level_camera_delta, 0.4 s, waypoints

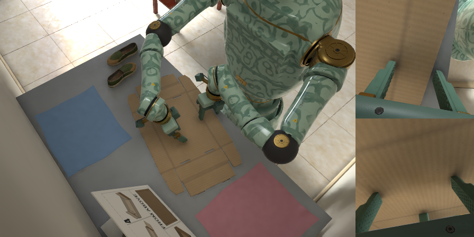R 14 908 523, 39 90 18, -43 0 90, 110. L 137 909 582, -6 100 -3, 90 6 44, 60. Base. Camera 926, 2 85 52, 100 -2 0

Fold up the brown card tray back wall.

R500513500499500500501 L499503499500500500500 B500500500
